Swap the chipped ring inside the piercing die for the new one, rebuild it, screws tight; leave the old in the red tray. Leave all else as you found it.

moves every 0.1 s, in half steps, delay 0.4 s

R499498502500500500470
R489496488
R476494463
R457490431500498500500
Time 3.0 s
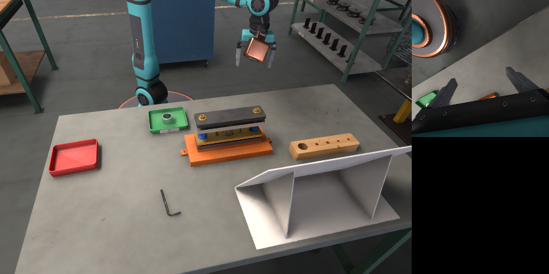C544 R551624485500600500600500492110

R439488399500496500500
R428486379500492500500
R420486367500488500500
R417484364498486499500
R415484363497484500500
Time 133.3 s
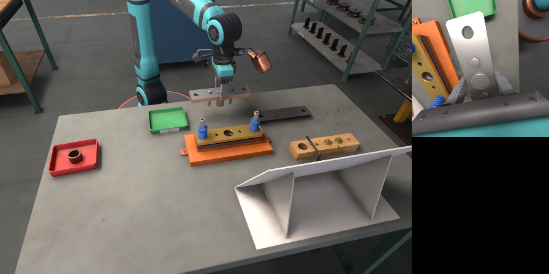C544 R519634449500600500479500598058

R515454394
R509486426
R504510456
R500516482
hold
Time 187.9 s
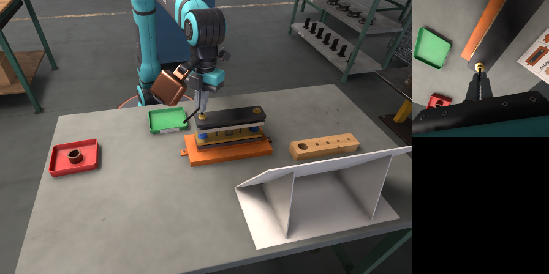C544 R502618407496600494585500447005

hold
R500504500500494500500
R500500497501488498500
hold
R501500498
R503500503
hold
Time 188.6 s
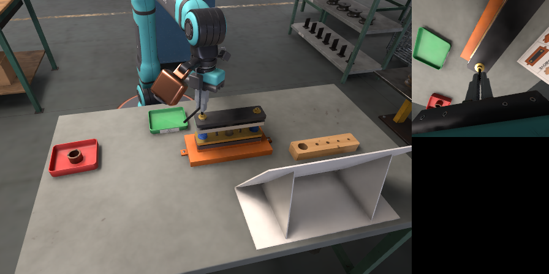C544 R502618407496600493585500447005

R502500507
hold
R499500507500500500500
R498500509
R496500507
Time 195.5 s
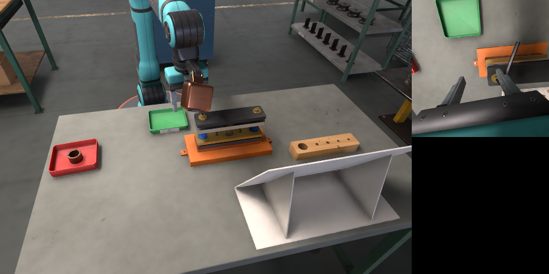C544 R494620411500600499593500537069

R421496554498452499500
R479496601498452499500
R561496585500452500500
R614498536500452500500
R612500454502452501500
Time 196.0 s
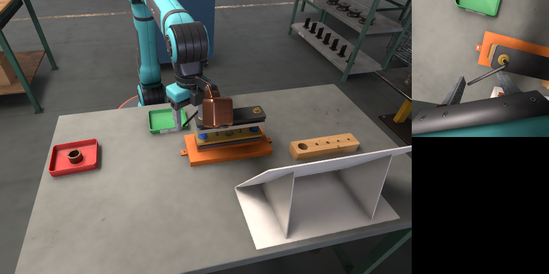C544 R492620396500600501576500564070

R572502396500452500500
R492500390500452500500
R427500426501452498500
R405496505500452497500
R429494576498452499500
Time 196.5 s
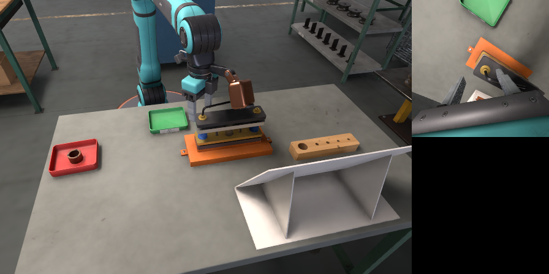C544 R503620404500600500552500585070

R507496604498452499500
R580496591499452502500
R619500522502450501500
R617502451502450501500
R553502403501452498500
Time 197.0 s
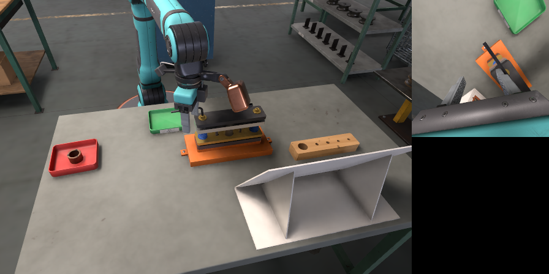C544 R494620398501600500523500597069

R480502398501452498500
R420498454500452497500
R400496527498452499500
R440494591498456499500
R494494619499458502500
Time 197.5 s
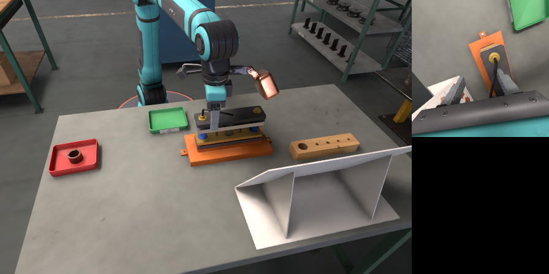C544 R510621397500600500491500600070

R553498607499464502500
R586500575502468501500
R592500538502474501500
R583498511503480500500
R562498496501486498500
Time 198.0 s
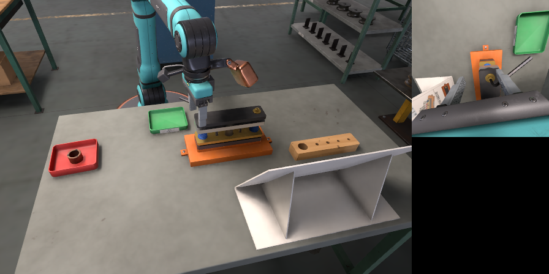C544 R500621404500600499462501592069

R545498491
R529498491500496497500
hold
hold
hold
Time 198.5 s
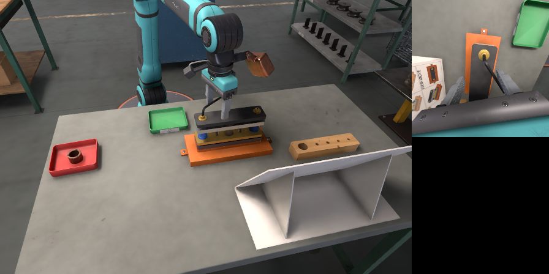C544 R514621410499600500447499585071

R505498497
hold
R500498497498502499500
R476498500498492499500
R446496504498480499500
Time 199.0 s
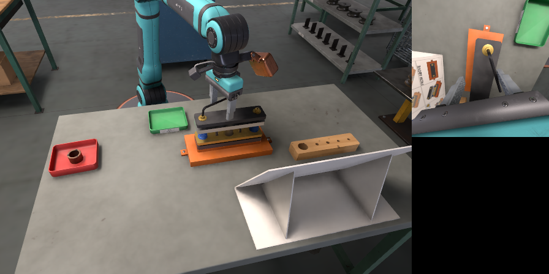C544 R517621409499600501445499584071

R424496505498472499500
R417494510498470499500
R437492509498478499500
R464496505
hold
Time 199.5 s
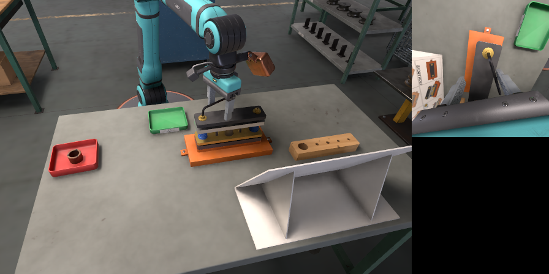C544 R514621409499600501441499580070

R495498503500498500500
hold
hold
R499496502
hold
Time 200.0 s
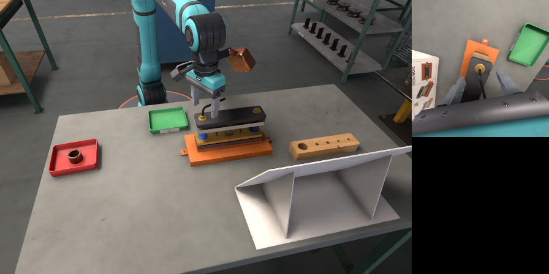C544 R504621410500600500432500573070

hold
R499498502500500500460
R497498503500500500460
R497498503500500500460
R497496503500500500462
hold
R499496502
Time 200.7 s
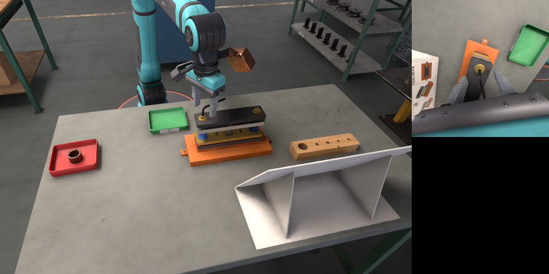C544 R504621410500600500431500573049

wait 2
R499482502
R497468497498506499500
R492458485497530500500
R485458468494558500500
R481482457493588502500
R480502453493604502500
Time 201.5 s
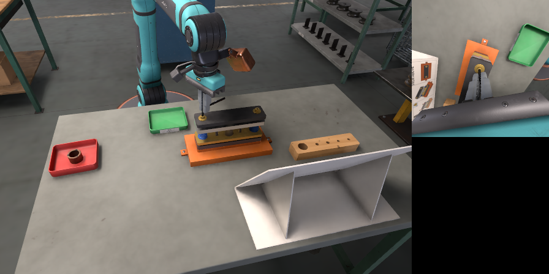C544 R504621410500600501431500573005

R478514455493614505500
R477520456493618505500
R477524453493620505500
R477526453495620506500
R475530452496620507500
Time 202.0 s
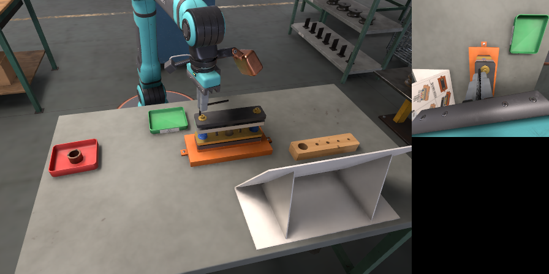C544 R502616404499600498463501593005

R474534451498620509500
R474534451498620509500
R474532454498620509500
R477530456501620508500
R479530458501620508500
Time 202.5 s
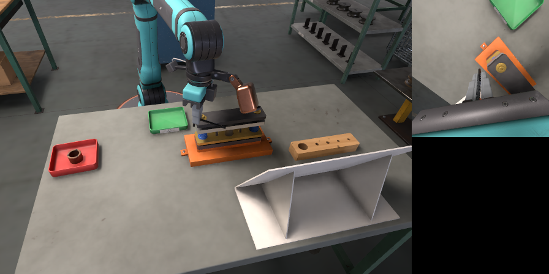C544 R498621395494600498539504592005

R479530458503620508500
R479532458505620507500
R481530457506620505500
R483532459506620505500
R483530459507620504500
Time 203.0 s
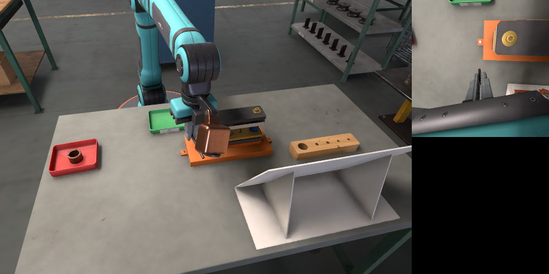C544 R494627386490599505593508537005

R484530457509620502500
R484530457507620501500
R484530454508620499500
R487530454508620499500
R485530453508620497500
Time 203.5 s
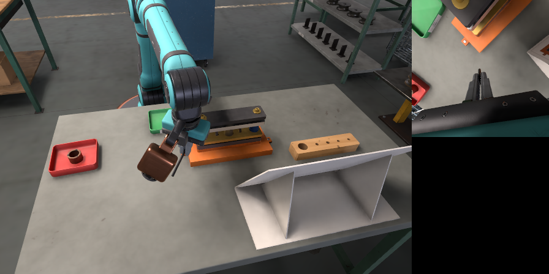C544 R491634378495599516591511460005

R487530451507620495500
R485530450505622494500
R485530450505622494500
R485530447504622493500
R483530446504620493500
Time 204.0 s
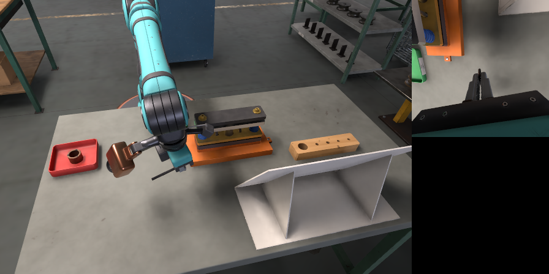C544 R488640369510598520536515408005

R483534443501618493500
R481544446501608493500
R481556452500592494500
R486556467500564494500
R492546482
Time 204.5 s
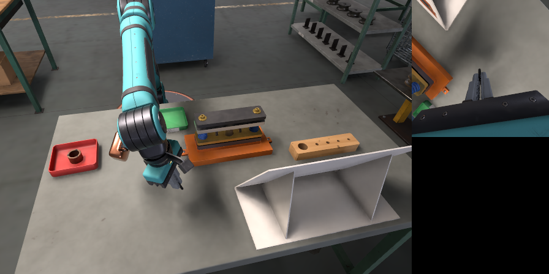C544 R486647359526596508459518410005

R495528493498516499500
hold
hold
hold
hold
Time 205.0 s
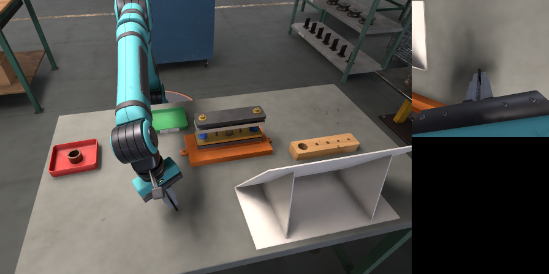C544 R483656350530595493419521446005

R500496503500500500540
R500496503500502500540
R499496502500502500540
R499498502500500500529
hold
